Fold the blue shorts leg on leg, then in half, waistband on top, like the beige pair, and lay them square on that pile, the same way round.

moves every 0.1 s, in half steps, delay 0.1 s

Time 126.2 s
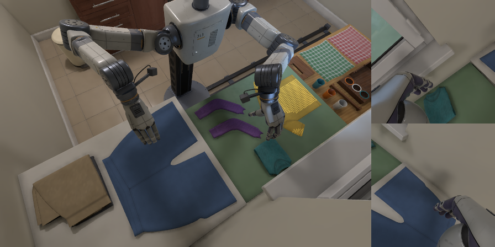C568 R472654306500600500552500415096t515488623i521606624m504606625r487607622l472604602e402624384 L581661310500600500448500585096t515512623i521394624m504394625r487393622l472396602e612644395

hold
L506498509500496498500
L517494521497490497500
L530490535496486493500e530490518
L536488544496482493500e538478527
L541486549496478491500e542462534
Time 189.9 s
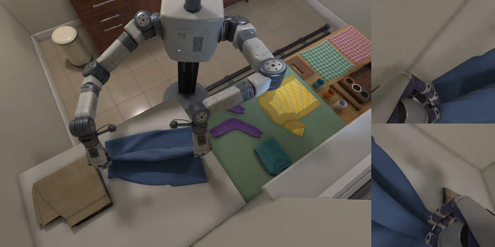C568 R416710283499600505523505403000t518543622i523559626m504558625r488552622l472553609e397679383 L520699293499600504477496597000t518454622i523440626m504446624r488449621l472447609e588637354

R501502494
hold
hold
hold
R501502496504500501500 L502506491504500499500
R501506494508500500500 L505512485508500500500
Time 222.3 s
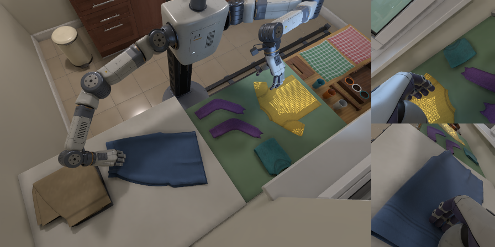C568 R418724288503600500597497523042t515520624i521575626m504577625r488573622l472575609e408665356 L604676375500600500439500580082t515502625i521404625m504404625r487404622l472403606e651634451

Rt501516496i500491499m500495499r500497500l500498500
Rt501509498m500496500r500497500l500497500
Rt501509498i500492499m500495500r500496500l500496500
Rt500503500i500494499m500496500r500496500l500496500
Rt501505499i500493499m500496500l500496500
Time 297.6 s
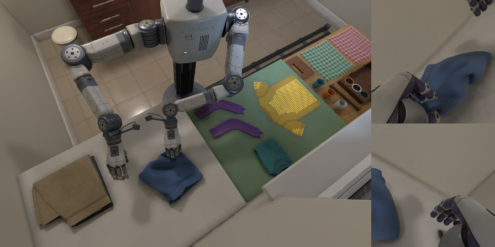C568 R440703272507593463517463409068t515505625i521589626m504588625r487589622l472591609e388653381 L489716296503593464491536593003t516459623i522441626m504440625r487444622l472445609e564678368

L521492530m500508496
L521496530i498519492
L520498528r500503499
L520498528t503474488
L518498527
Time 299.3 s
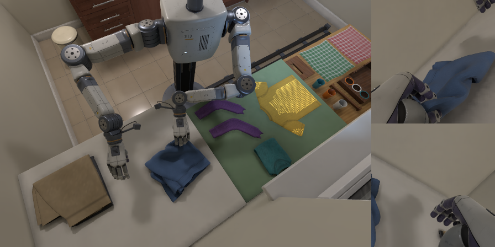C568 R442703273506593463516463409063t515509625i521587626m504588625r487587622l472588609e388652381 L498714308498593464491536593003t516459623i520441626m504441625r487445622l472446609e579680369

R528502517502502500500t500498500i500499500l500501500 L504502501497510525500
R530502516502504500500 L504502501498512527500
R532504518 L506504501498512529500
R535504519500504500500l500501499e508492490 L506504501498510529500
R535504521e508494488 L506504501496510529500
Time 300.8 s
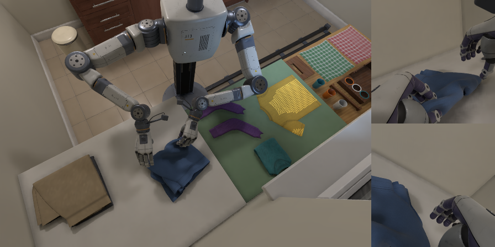C568 R467708287504593464510464407062t515508625i521585626m504585625r487586622l473585610e394654372 L499716309449578465491536593002t516458623i520440626m503441625r487445622l472446609e599693379

R513524503
R504528501
R500530498
R500534498
R500534498e510506490
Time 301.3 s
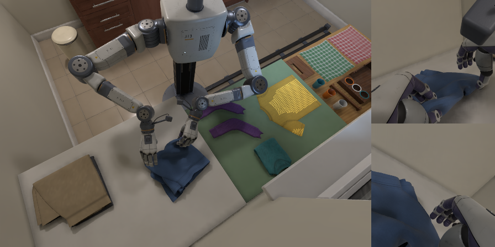C568 R470714288504593464509464407062t515508625i521585626m504585625r487586622l473585610e396656370 L499716309449579465491536593002t516458623i520440626m503441625r487445622l472446609e599693379

R500532498
R500526498
R499520496
R500512492r500496500l500500499
R501506487t500505500i500498500m500499500r500494500l500497499
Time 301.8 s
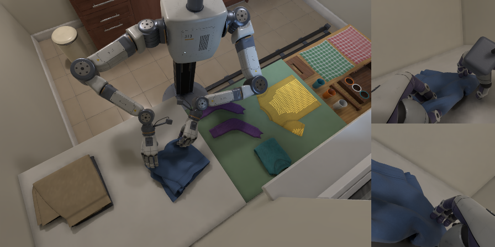C568 R470722287504593464509464407062t515508625i521585626m504585625r487586622l473585610e398658368 L499716309449579465491536593002t516458623i520440626m503441625r487445622l472446609e599693379

R502506489t500510500i500496500m500497500
Rt501511500i500495500r500497500
Rt500497500i500501500m501500500r500504500l499506499
Rt500492500m500501500l500505500
Rt499490500l500504500
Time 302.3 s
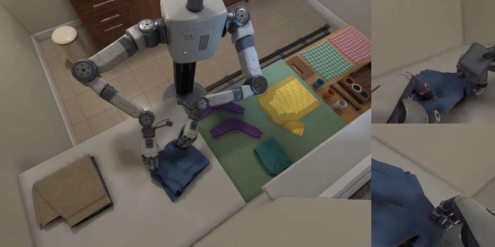C568 R470722286504593464509464407052t515516625i521582626m504583625r487583622l472585609e399658367 L499716309449579465491536593002t516458623i520440626m503441625r487445622l472446609e599693379

Rt500491499m500501500
Rt500492499
Rt500495500i500499500m500499500r500498500l500499500
hold
R498504500t500498500i500500499m500500501r500495500l500495500
Rt500508500i500497500m500498500r500495500l500495500
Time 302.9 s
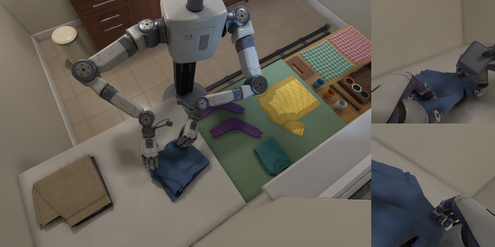C568 R470722286504593464509464407058t515510624i521583626m504584625r487584622l473586610e399658367 L499716309449578465491536593002t516458623i520440626m503441625r487445622l472446609e599693379

Rt501518498i500492499m500495499l500495500
Rt501527496i499487499m500492498r500497500
R500502498t501522496i499487499m500492499r500496500l500496500
Rt500511498m500493500r500493500l500493500
R502502498t500501500m500495500r500493500
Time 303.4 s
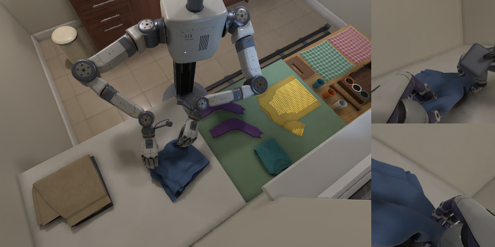C568 R470722285504593464509464407027t516533621i521572625m504576624r487578622l473579610e399658367 L499716309449579465491536593002t516458623i520440626m503441625r487445622l472446609e599693379

Rt500494502i501500500m500498500r500497500l500497500
R501502496t499489503i501503501m500501501r500501500l500501500
Rt499487503i500505501m500502501r500503500l500503500
R499502496i500502501m500500501r500501500l500501500
R499502496t500495500
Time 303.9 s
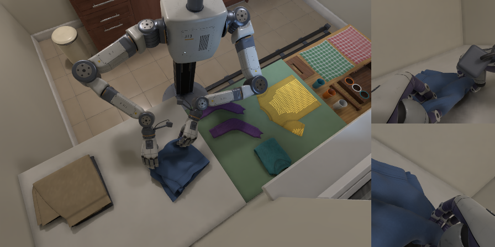C568 R470723285504593464509464407036t515523624i521573626m504574625r487574622l473576610e399658367 L499716309449579465491536593002t516458623i520440626m503441625r487445622l472446609e599693379

Rt500502500i500499500m500499500r500495500l500495500
R501504496t500507499i500497499r500494500l500494500
Rt501513498i500494499m500498499
R501502496t502521495i500490498m500495499
Rt502522493i500488497m500494498r500498500
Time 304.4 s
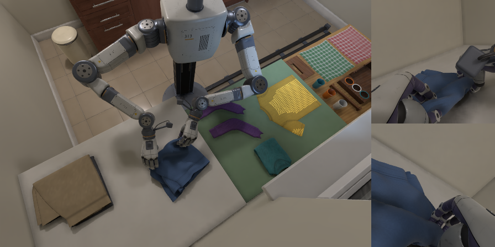C568 R470723284504593464509464407026t516530623i521569625m504572625r487568622l473570610e399659366 L499716309449579465491536593002t516458623i520440626m503441625r487445622l472446609e599693379

R500500498t502519493i499489497m500493498r500497500l500498500
R500502498t501511496m500495499r500496500l500497500
Rt501509497i499491498m500496500l500497500
Rt501510497i500491498m500496500l500497500
R500502500r500497500
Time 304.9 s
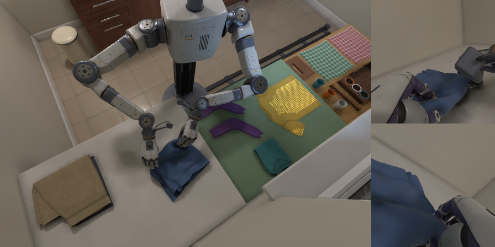C568 R470723283504593464509464407008t516542621i521564624m504566624r487565622l472566610e400659366 L499716309449578465491536593002t516458623i520440626m503441625r487445622l472446609e599693379

Rt501508497i500492498l500497500
Rt500504499i500494499r500496499
Rt499500500i500496499m500498500
Rt499498501i500497500m500499500l500499500
Rt499496501i500499500
Rm500500501
Rt500498501r500498500l500499500
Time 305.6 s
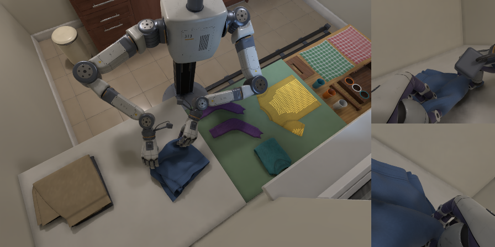C568 R470724283504593464509464407014t515535623i521564625m504565625r487561622l472563610e400659366 L499716309449578465491536593002t516458623i520440626m503441625r487445622l472446609e599693379

Rt500499501
Rt500504499i500497499m500499499
Rt501508498i500495499m500498499
Rt501515495i499492498m500496499
Rt502520492i499489497m500494498
Rt503523490i499487496m500493498r500498500l500499500
Rt503523489i500486495
Ri500485495m501493498l500498500
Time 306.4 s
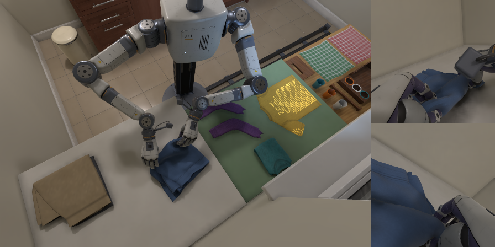C568 R470723283504593464509464407006t516541622i521562625m504562625r487561622l472561610e400659366 L499716309449578465491536593002t516458623i520440626m503441625r487445622l472446609e599693379

Rt503523489r500497499
hold
Rm500493497
Rt503524489i498484494r501497500l500499500
hold
hold
Rm500493497
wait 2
R500492498500500502500 L503496495500498502500
R500484498499498506500 L506490491501494504500
R499474496498496509500 L509486486501490506500
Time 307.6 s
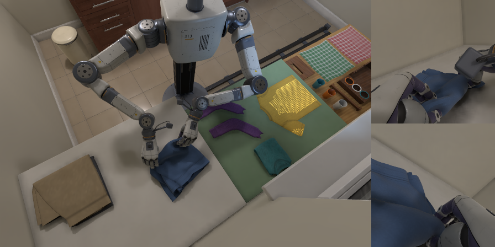C568 R470723283503593464510464407005t516541622i520562625m504562624r487559622l472559610e400658366 L499715308449578465490536593002t516458623i520440626m503441625r487445622l472446609e599693379

R499472496498494511500 L509482484501488506500
R500468490499492513500 L510480481499486506500
R503468487497490515500 L510478481499486506500
R506466480496490517500 L512478479501484506500
R507464476496490519500r500498499e516476486 L512478479502484508500
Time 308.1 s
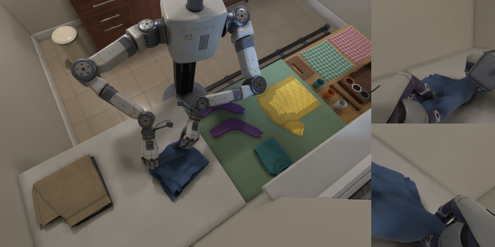C568 R470716281496593462519464409005t516542622i520562625m504562624r488559622l472559610e400655365 L501711304449576460479535591002t516458623i520440626m503441625r487445622l472446609e597693378

R506462472496490519500e517472484 L511474477502482508500
R508464470496488519500 L510474478502482508500
R508466470496488519500 L510472478502482508500e483492489
R507464468496488521500 L510470478499484506500e488486490
R506462470496488521500 L510470478499484506500
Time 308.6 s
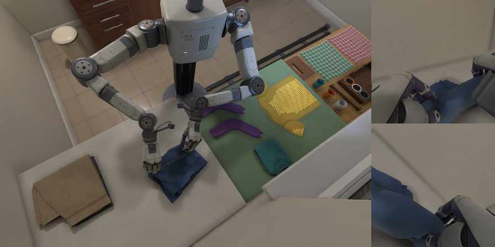C568 R471709275486590459532465412005t517542622i520562625m504561624r487558622l472559610e404650362 L503706299450574455466531589002t516458623i520440626m503441625r487445622l472446609e594693377

R506460472496488519500 L510470478501486506500
R504462472496488519500 L508470478502486508500
R504462472496490517500 L506470478501486506500
R505466474496490517500 L506470478501486506500
R505464474496490517500m501493498l500499500 L506470478501486506500
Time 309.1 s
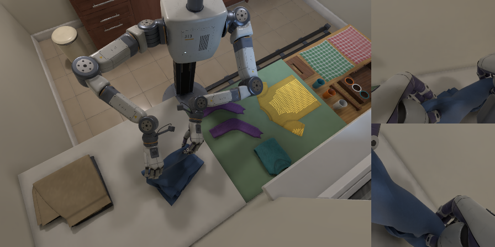C568 R472699268475585454546469417005t517542622i520562625m504561624r487558622l472559610e409644358 L506698293452571449453528584002t516458623i520441626m503441625r487445622l472446609e590690374

R503468477496490517500 L504470481499486506500
R501468477497490515500 L503472483499486506500
R502472479497492515500i500483494m500493497r500498500 L503476483501488504500
R500472480497492513500 L503478485501490504500e488482490
R503476483497494513500 L503480487501492504500
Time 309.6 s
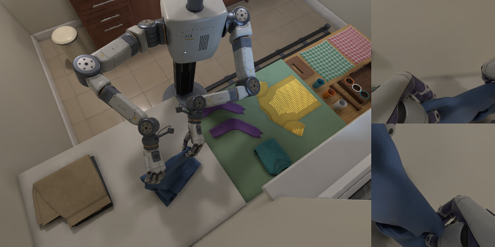C568 R473691262468580450556474422005t518542622i520562625m504561625r487558622l472558610e412640357 L506691288454569444444526578002t516458623i520441626m503441625r487445622l472446609e585687372

R501480485498494509500 L502482489501492504500m501509496
R500488492i500482494 L501488494
R499494496498498502500 L500494498
Rt501523488
Rt501524488m500492497
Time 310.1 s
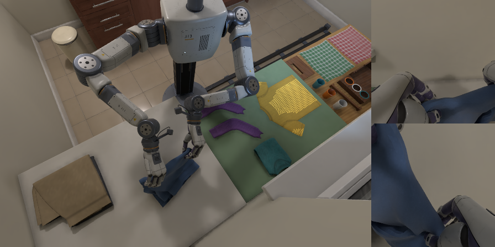C568 R473688260465578448560476424005t518542622i520562626m504561625r487557622l472558610e413639356 L507689286455569443440524576002t516458623i521441626m504441625r487445622l472446609e584685371

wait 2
Ri500482493r500498499l500499500
hold
R500496498 L502496498
R500486492 L503486493498500500500
R503476487500502500500e513482495 L505476487
R504470481 L506470482498500502500
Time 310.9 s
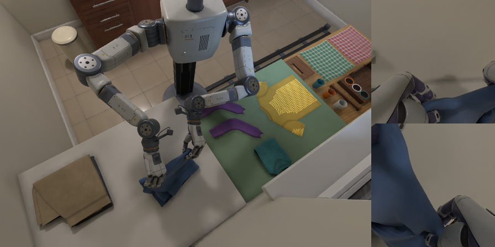C568 R473686258465577447560476424004t518542622i521562626m504560625r487557622l472557610e414638356 L507687285455568442440525576002t516458623i521441626m504441625r487445622l472446609e584684371

R504468479 L508466478
R503464475 L505464474498502502500
R502462473 L504462472498502502500e500470490
R504460471 L504462471497502503500e505454487
R503460467500502500500 L506460468e503450487
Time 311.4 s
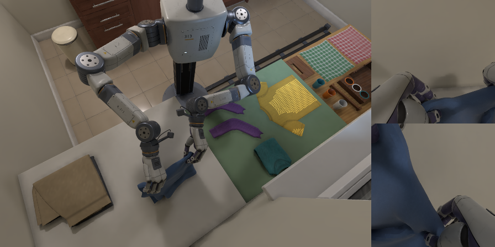C568 R474679253465578448560476424004t518542622i521562626m504560625r487557622l472557610e417635354 L508679280453567442440524577002t516458623i521441626m504441625r487445622l472446609e583680369

R503460465 L507462464497502503500e499452488
R500464463 L504464462e498452490
R500464461498502498500 L504466460497502503500e498450490
R500466459 L501466459496502501500e494446491
R499468457495502497500 L501468457494502501500e490446492
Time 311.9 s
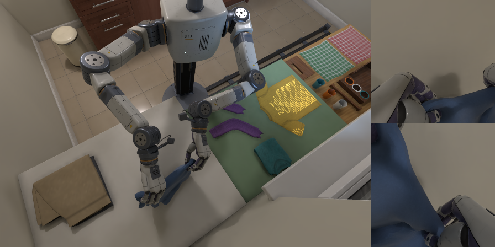C568 R474671244464578448559475423004t518542622i521562626m504560625r487557622l472557610e423631352 L509671271451565442441525577002t516458623i521441626m504441625r487445622l472446609e583669366

R499470455495500497500 L501468455492502500500e486444493
R496474454495500495500 L501470455492502500500e482446494
R494474454495500497500 L498472453494502499500e474450495
R492476455495502497500 L496476454494502499500
R492476455493502497500 L496478454494502499500
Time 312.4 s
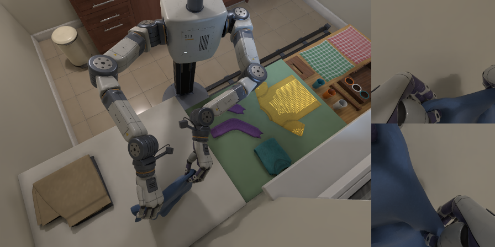C568 R474664234466577446558472423004t518542622i521562626m504560625r487557622l472557610e431631348 L509664260450562439443529577002t516458623i521441626m504441625r487445622l472446609e579657365

R493480457493502497500 L495482458494502499500
R493482459495500497500 L495482458494500499500
R494484460495500497500 L494484460494500499500e451464502
R492488463 L494486462494500499500e448470505
R493488467496502499500 L495486466494500499500
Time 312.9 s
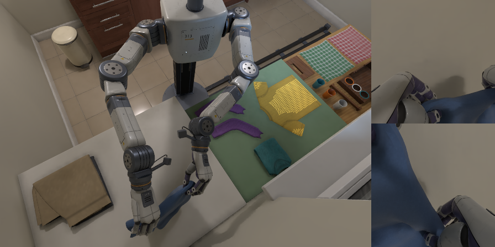C568 R472660223467576443556467424004t518542622i521562626m504560625r487557622l472557610e441634344 L507660248450559437444533576002t516458623i521441626m504441625r487445622l472446609e566650365

R497492476498500498500 L497492476
R499494486498500498500 L499494486498500500500
hold
hold
hold
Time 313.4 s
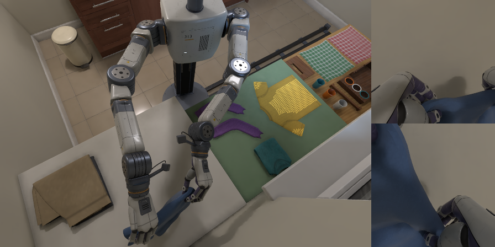C568 R472659219468575443556466424004t518542622i521562626m504560625r487557622l472557610e446636342 L506659245449558436444534576002t516458623i521441626m504441625r487445622l472446609e559649365

hold
hold
hold
hold
hold
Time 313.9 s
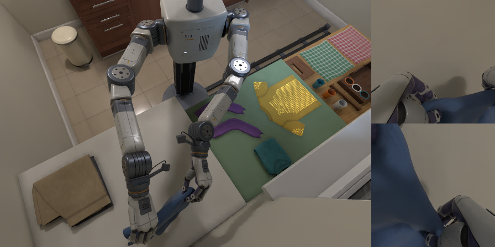C568 R472659219468575442556466424004t518542622i521562626m504560625r487557622l472557610e446636342 L506659245449558436444534576002t516458623i521441626m504441625r487445622l472446609e559650365

hold
hold
hold
hold
hold
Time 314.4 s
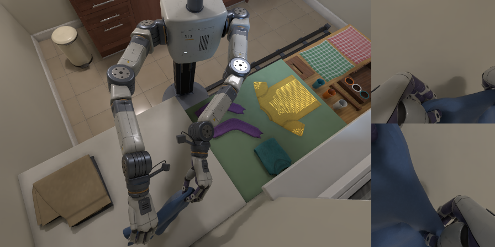C568 R472659219468575442556466424004t518542622i521562626m504560625r487557622l472557610e446636342 L506659245449558436444534576002t516458623i521441626m504441625r487445622l472446609e559650365

hold
hold
hold
hold
hold
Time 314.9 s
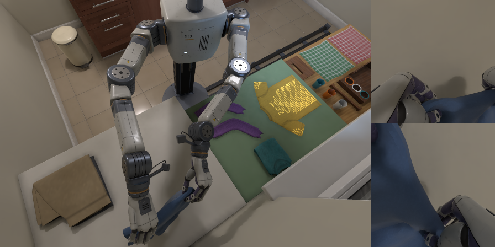C568 R472659219468575442556466424004t518542622i521562626m504560625r487557622l472557610e446636342 L506659245449558436444534576002t516458623i521441626m504441625r487445622l472446609e559650365

hold
hold
hold
R500500500
R500508498498500498500 L500508500498500500500
R500520498 L502518500498500498500
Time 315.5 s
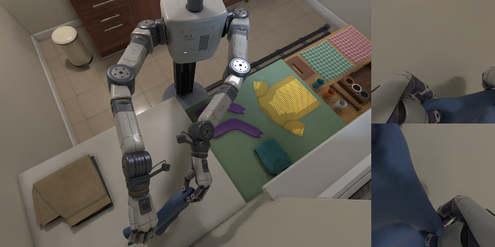C568 R472659219468575442556466424004t518542622i521562626m504560625r487557622l472557610e446637342 L506659245449558436444534575002t516458623i521441626m504441625r487445622l472446609e559650365

R498530498498500498500 L502530498498500498500
R500534498498500498500 L502534498498500498500
R498536498497500497500e490508500 L500538500498500498500
R498538500495500497500 L500538502495500497500
R497538507 L499538506
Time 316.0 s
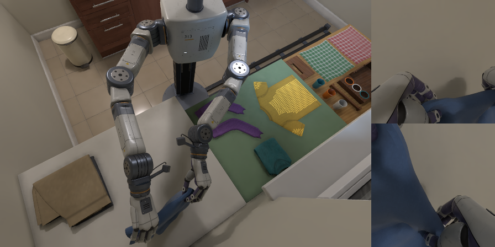C568 R472665219469574441555464425004t518542622i521562626m504560625r487557622l472557610e444639342 L506666245450557435445536575002t516458623i521440626m504441625r487445622l472446609e560653365

R497540513498500498500 L499540513496500499500
R492540522497500497500 L495538524498500498500
R490540531 L494540532498500498500
R488538537497500497500 L489536537497500497500e539520500
R488536539 L488538539r500503499e535520501
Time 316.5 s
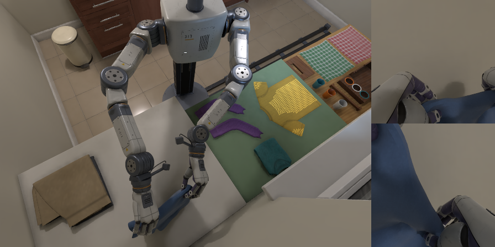C568 R470676223470573439555461426004t518542622i521562626m504560625r487557622l472557610e434641345 L505676249451556434445539574002t516458623i521440626m504441625r487445622l472446609e567660365

R488536537497502497500 L489536537497502497500e531516500
R489534533499502496500 L489536535499502496500
R488532531499504494500 L491534533499504494500
R486530532501504494500 L489532533501504494500
R487530534499504494500 L490528531499504494500
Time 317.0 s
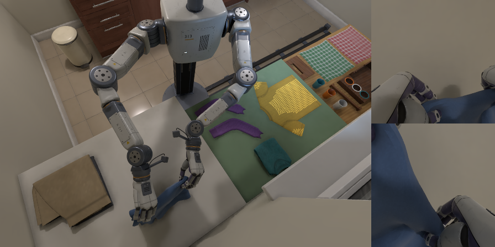C568 R468683230472573438553458426004t518542622i521562626m504560625r487557622l472557610e425645348 L503684257452557433447542574002t516458623i521440626m504441625r487445622l472446609e572664365

R486528532501502496500 L488526531501504494500
R488526529501502496500e472510514 L490524529
R489522527501502496500e476504513 L489522527499502496500
R489520525499502496500e476510513 L491520524499502496500
R492516520 L492516522
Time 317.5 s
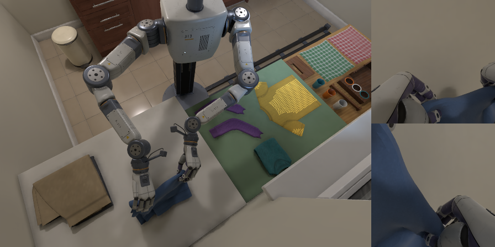C568 R465690238473575439549456425004t518542622i521562626m504560625r487557622l472557610e417649352 L500691264453559434451545575002t516458623i521440626m504441625r487446622l472446609e576668365

R494508511 L497508513
R499502504 L497504507
hold
hold
R498500500
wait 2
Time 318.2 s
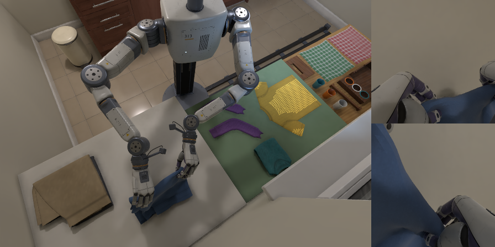C568 R464692240474575439549455425004t518542622i521562626m504560625r487557622l472557610e415650353 L499692266453560435452545575002t516458623i521440626m504441625r487446622l472446609e576668366

R495506507501502496500 L497504507501504496500
R493512514503506493500 L495512513503506493500
R488520519504508491500 L492518520504508489500e511516504
R489522523506508489500 L489522525505510487500
R485526526505508487500 L487526527505510487500
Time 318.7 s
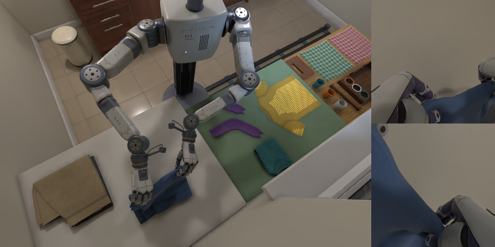C568 R462695244475577442543455422004t517542622i521562626m504560625r487557622l472557610e413652355 L498695269454564438459546579002t516458623i521440626m504441625r487446622l472446609e577670366

R485528528507508486500 L486528530505512487500
R483532528507510486500 L484532532507512484500e509508502
R482532530507510484500 L484532532506514482500e509516504
R480534531507510484500 L484534532506514482500e505516503
R478534531509512484500 L482534532506514482500e505508503
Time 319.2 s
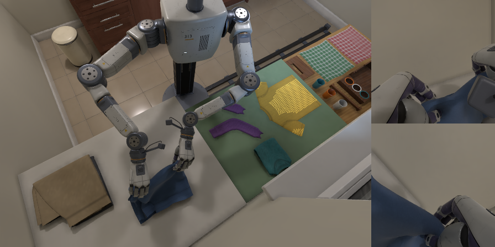C568 R460702250480582447533455417004t517542622i521562626m504560625r487557622l472557610e409654357 L494702276456571445471547584002t517458623i521440626m504441625r487446622l472446609e579672366

R478536531510512481500 L482534532508516480500e502506502
R478536531510514479500 L480536533510516478500e498510502
R478536529510514479500 L482536530511518477500e498510502
R478534529510514479500 L482534530510518478500e494510501
R479534527510514479500 L483532528510518478500t502474487e495514503
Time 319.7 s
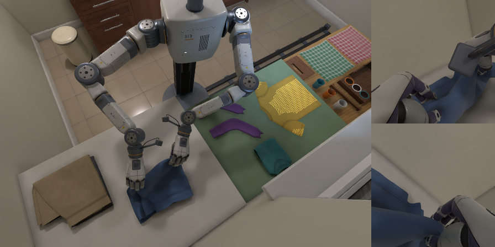C568 R455711258488588455518457411004t517542623i521562626m504560625r487556622l472557610e404658362 L490711283462581456490544589002t517458623i521440626m504441625r487446622l472446609e579674367

R479532527510514481500 L482532528510516479500i499520492e492506502
R481530525509514484500 L483532526508514480500e489498498
R482526520509512484500 L487528523508514482500e492500500
R483524518507510486500 L488524521507512484500e492508502
R484520514506508489500 L492522518507510486500e493512504
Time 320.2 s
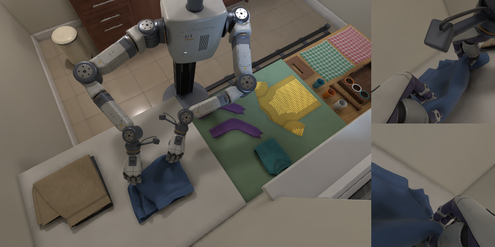C568 R452718264497593462504462407005t517541623i521561625m504560624r487556622l472557610e400660366 L486718290471589465508539592002t517458623i519440626m504441625r487446622l472446609e576676367

R490512508503506493500 L494514511504506491500
R493506504501504496500
R496500499
hold
L502502502
Rt501524489i499484494
R496498499t501521491i499485495m501494498
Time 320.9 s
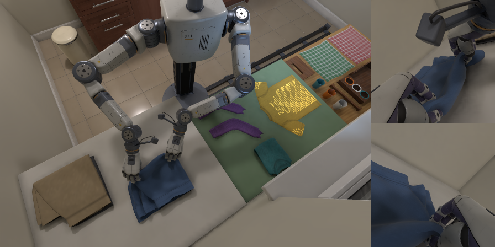C568 R450720266500593464499464407005t517541623i521561625m504560624r487557622l472557610e399661367 L485720291474591468514536592002t517458623i519440626m504441625r487446622l472446609e575677368

R496498501t501520491i500486495
Rt500515494i500489496m500496499r501500500l500501500
R498500502t499502499i500496499m500499500r500503500l500505500
Rt498493501i500501500m500502501r500506500l500506500
R500500502t498491501i500503500m500504501r500507500l501506500
R501500504t498490501i500505500m500505501r500507500l500506500
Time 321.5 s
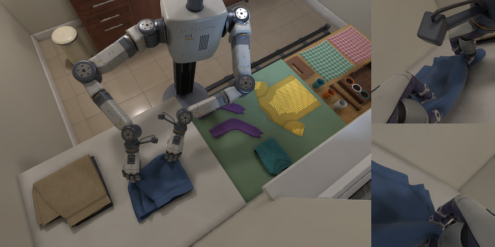C568 R450720267499593464499464407009t516536624i521561626m504561625r487560622l472561610e398661368 L485720291474591468514536592002t517458623i519440626m504441625r487446622l472446609e575677368

Rt499493500i500505500m500505500r500504500
R503500503t499492500i500504500m500504500r500504500l500505500
R503500503t500494499i500503500l500504500
Ri500504500m500503500r500504500l500505500
R501502504t501498500i500504500m500504500r500504500l500505500
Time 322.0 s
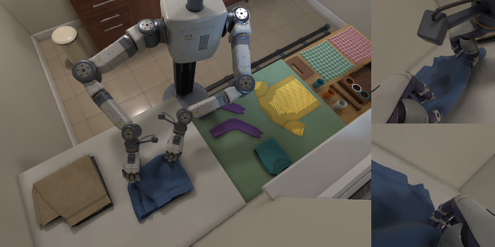C568 R450720267499593464499464407030t514522624i521567626m504568626r487568622l472570610e398661368 L485720292474591468513536592002t517458623i519440626m504441625r487446622l472446609e575677368

R501502504i500504500m500505500r500505500l500505500
R501502506t501497501i500505500m500505500r500505500l500505500
Rt500497500m500504500r500504500l500504500
R501500504t500497500i500504500m500503500r500503500l500503500
R501500504t500497500i500504500m500504500r500504500l500504500
